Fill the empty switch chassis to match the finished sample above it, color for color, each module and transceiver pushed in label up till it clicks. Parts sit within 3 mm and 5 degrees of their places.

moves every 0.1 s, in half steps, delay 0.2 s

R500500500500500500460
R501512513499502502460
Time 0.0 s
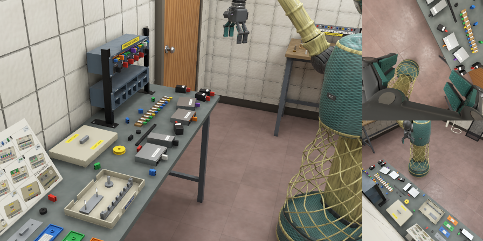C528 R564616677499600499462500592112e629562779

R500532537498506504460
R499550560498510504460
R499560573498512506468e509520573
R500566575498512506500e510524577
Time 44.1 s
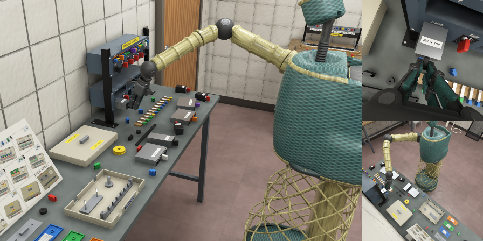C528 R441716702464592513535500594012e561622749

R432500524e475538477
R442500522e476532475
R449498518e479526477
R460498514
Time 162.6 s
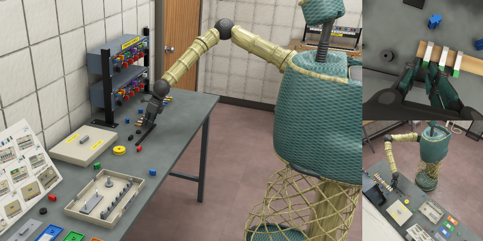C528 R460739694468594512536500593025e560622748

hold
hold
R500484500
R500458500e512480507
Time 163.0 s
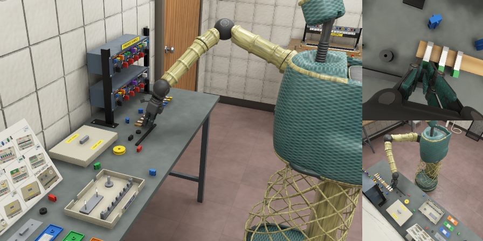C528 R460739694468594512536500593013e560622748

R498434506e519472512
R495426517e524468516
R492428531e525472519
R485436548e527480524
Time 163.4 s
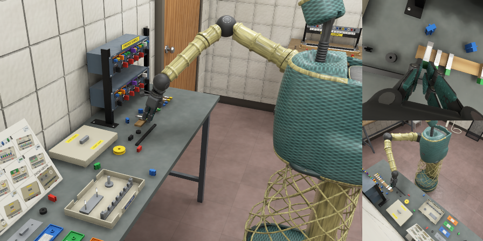C528 R459729695468594512536500593013e563619750

R483446558500498500500e526488528
R482450562500498500500e526490528
R479450563e523492524
R476450564e519498523
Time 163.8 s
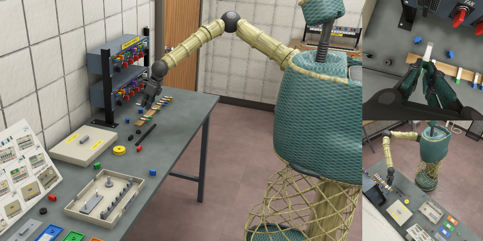C528 R456715705468594512536500593013e569614755

R472454560e512502518
R467466554500498500500
R466476542
R469484528
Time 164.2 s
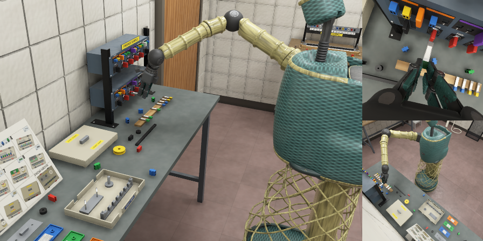C528 R452706717468594512535500594013e573613760

R476490516
R486496507
R492498503
hold
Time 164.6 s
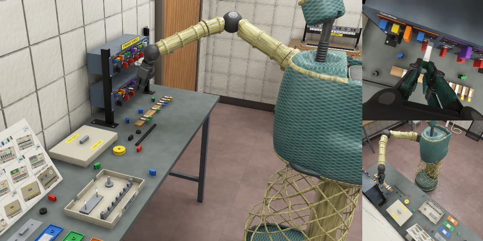C528 R445702725468594511535500594013e572615759

hold
hold
hold
R493502501
R486502503
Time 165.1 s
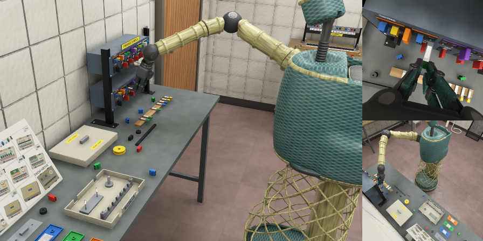C528 R444702725468594512535500594013e571615759

R483502504
R485500505e491514496
R483500506
R479500509
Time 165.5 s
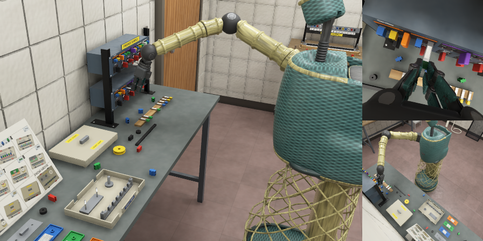C528 R441703726468594512535500594013e570616758

R485498505
hold
hold
hold
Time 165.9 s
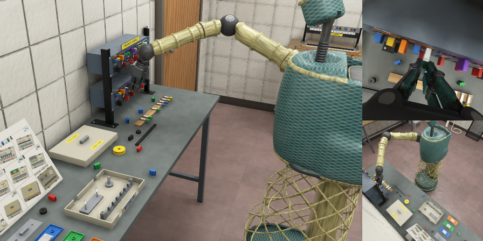C528 R438703727468594512535500594013e568619756

R500500500500500500510
R501500498500500500506
hold
hold
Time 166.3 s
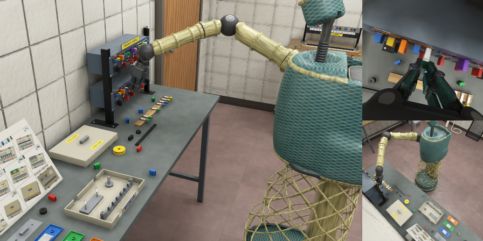C528 R438703727468594512535500594019e568619756

hold
R510500497
R520502493
R525504491
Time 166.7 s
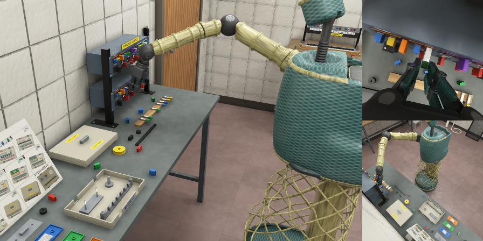C528 R438703727468594512535500594019e568619756

R523504490
R514504493
R506502496500500500500
R501500498e500506504
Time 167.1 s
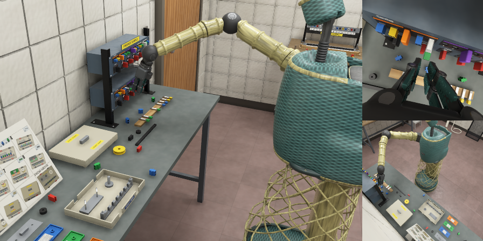C528 R443704725468594512535500594019e570616758

hold
hold
R500500500500500500481
hold
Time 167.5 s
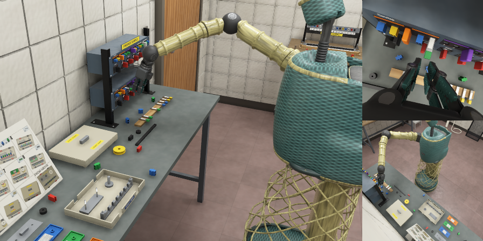C528 R443704725468594512535500594019e570617759

hold
hold
hold
R493500501
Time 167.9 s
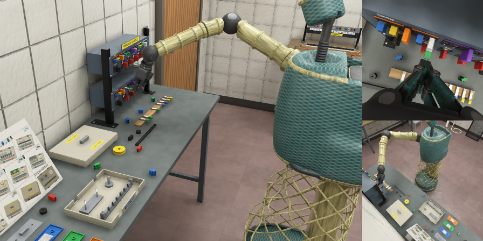C528 R443704725468594512535500594000e570617759

R485498505
R473500508
R464500514
R464500514
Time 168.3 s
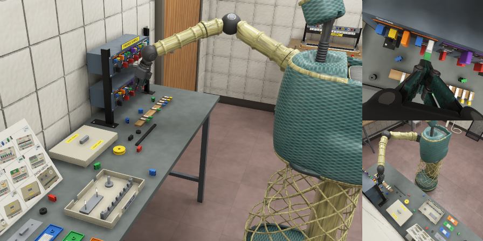C528 R441703726468594512535500594000e570617758

R469498511
R475498507e487516490
R470500510e488518493
hold
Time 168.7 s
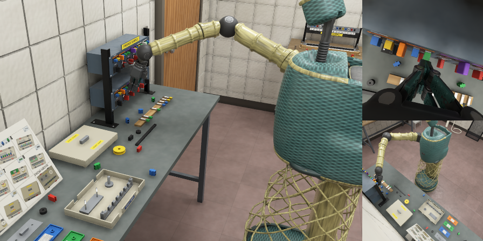C528 R436704728469594511535500594000e566621755

hold
hold
R488500504
R506502496
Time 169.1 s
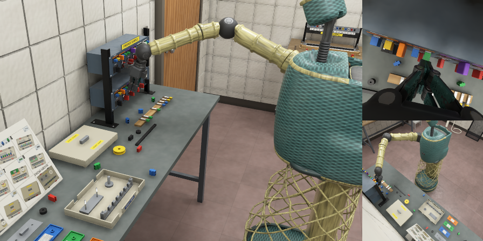C528 R436703728471595511535500594000e565623754

R529504486
R551510471499500502519e526478521
R558522463e521482517
R552536456e511490509
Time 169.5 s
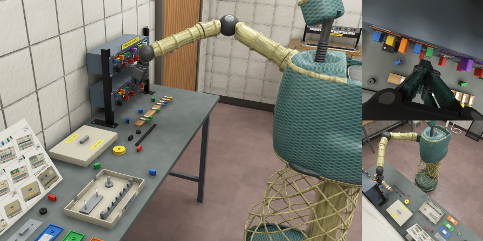C528 R440705726468594512535500594000e567619756

R545548453501500498500e504496502
R543550453e499498497
R543548453e495500496
R543548453e494500493
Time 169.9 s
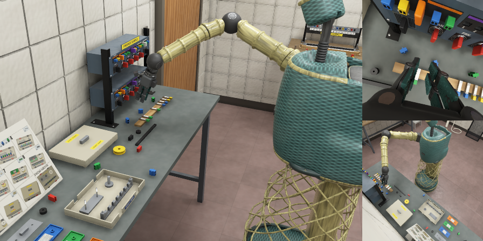C528 R451713717467594512535500594025e571616759

R542548454e493500491
R539546457501502498500e491504490
R531536465
R524526473
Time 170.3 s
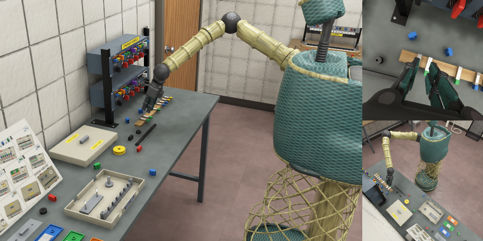C528 R459722708467594512535500594025e570616757

R515516484
R508510490
R504504495
hold
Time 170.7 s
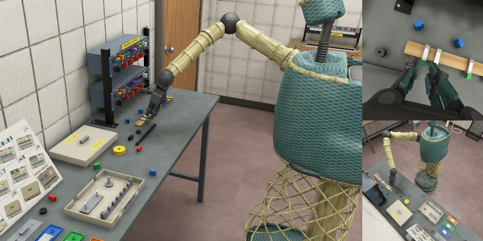C528 R464729702468594513536499593025e568616755

hold
hold
R495520502
R492540503
R493542501e487528499
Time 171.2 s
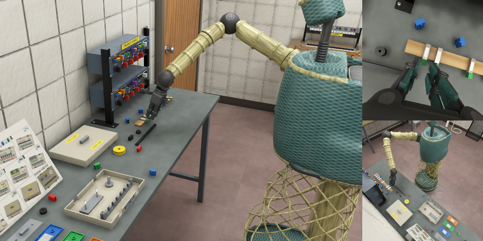C528 R465729702468594513536500593025e568616755

R498528499
R502516501
R503508499
R500506500
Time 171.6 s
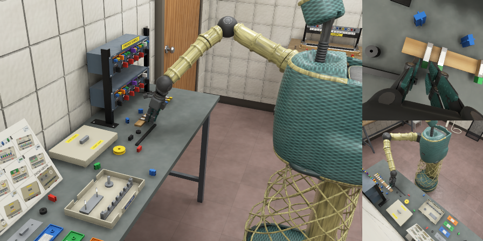C528 R463737702468594513536499593025e565621755

hold
hold
hold
R500500500500500500475
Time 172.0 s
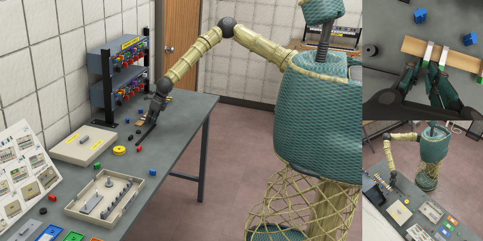C528 R463739702468594513536500593025e565622754

hold
hold
hold
R501484498
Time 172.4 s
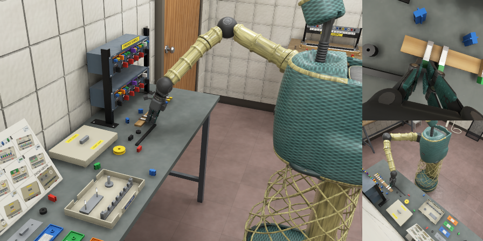C528 R463739702468594513536500593013e565622754

R500458500
R498436506e520472510
R496426516e526472517
R490428530e529474520
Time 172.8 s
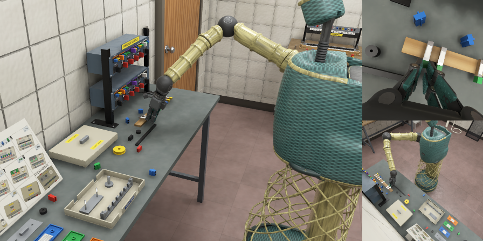C528 R463735702468594513536500593013e566619754

R484438545e527482524
R480444555
R480448561
R479452563500498500500
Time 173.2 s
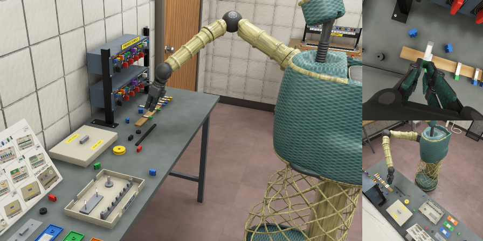C528 R461720709468594513536500593013e572614759

R474452563e519504523
R469456561
R464464552500500500500
R465474540
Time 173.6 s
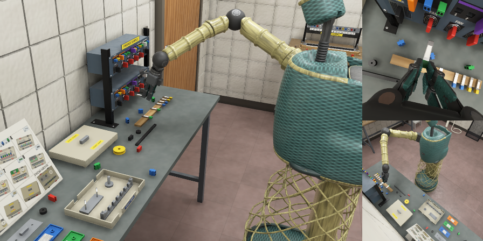C528 R457710720468594512535500594013e577613764

R470484527
R478492517
R486496507
R490498503
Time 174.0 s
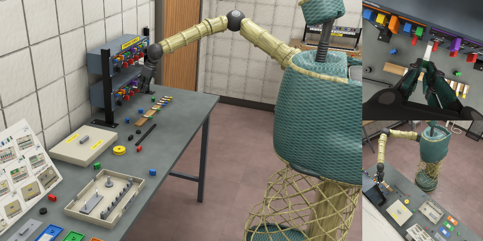C528 R449703732469594512535500594013e576614764

hold
R500500500
hold
hold
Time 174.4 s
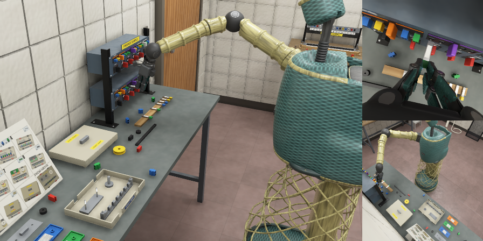C528 R447702733468594512535500594013e575615763

R493500501e498512504
R488500504499500502500e493514501
R485502505
R485500505
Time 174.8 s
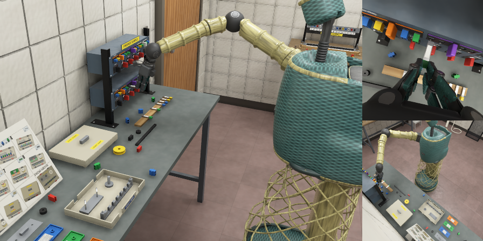C528 R447702733468594512535500594013e575616763

R482500508500500500500
R480500507
R486500503
hold
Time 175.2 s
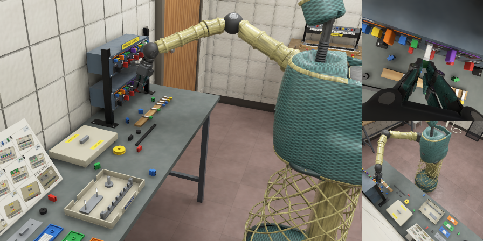C528 R443702735468594511535501594013e573618762

hold
hold
R500500500500500500510
R500500500500500500506
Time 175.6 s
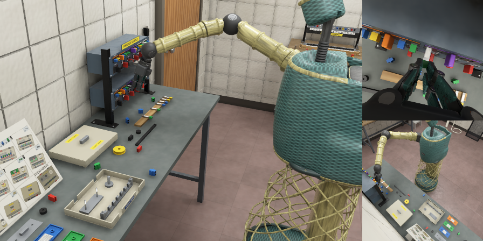C528 R441703735468594511535501594013e572618761

hold
hold
R503500499
R510502496
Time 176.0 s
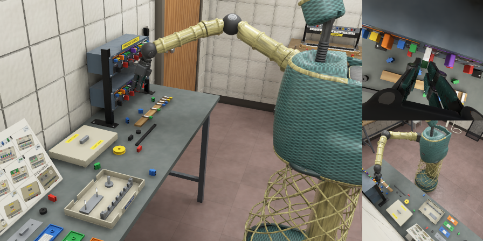C528 R441703735468594511535501594019e572618761

R518502492
R523502490
R523504490e514494512
Re509500510
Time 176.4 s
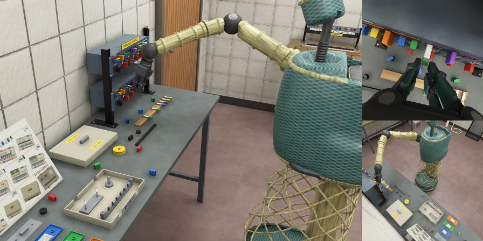C528 R443703734468594511535501594019e573617762

R504502500500500500500
hold
hold
R499498497500500500481
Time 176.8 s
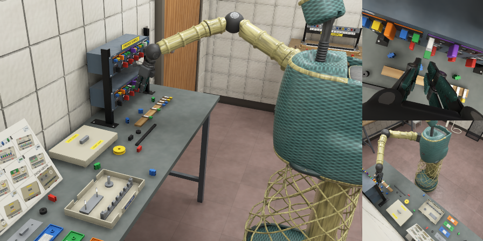C528 R446704733468594511535501594019e575616764

hold
hold
hold
R500498500
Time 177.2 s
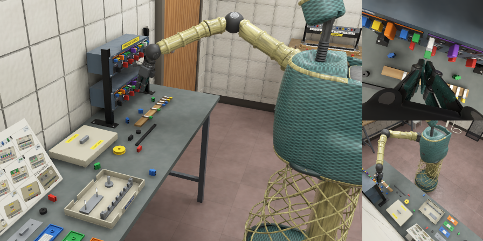C528 R446704733468594511535501594000e574616764

R493498501
R485500505
R473500508
R464500514
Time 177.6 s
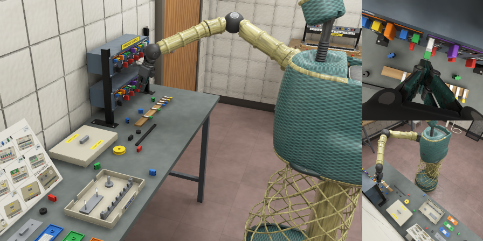C528 R446703733468594511535501594000e574617763

R464500514
R469500511e483520489
R475498509501500503500e488518493
R471500512
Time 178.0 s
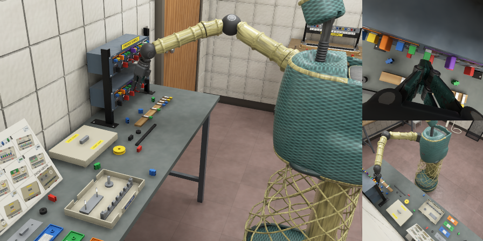C528 R439704736468594511535501594000e570620760

R471500514
hold
hold
R489500506
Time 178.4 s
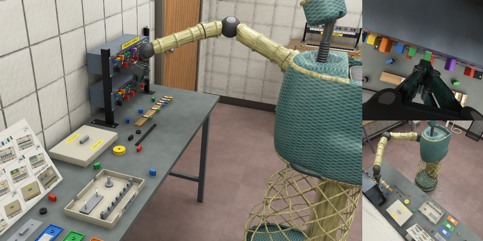C528 R439703736470595510535501594000e569622759

R507500499
R531504489
R551510475502500501519e528480522
R558520463e523486518
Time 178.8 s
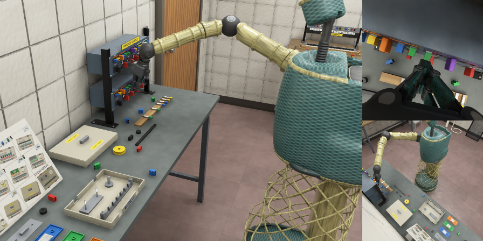C528 R439704736469594511535501594000e570620760

R553538455e513490510
R547550454499502497500e506494502
R544548455e502496501
R545548453e499500497
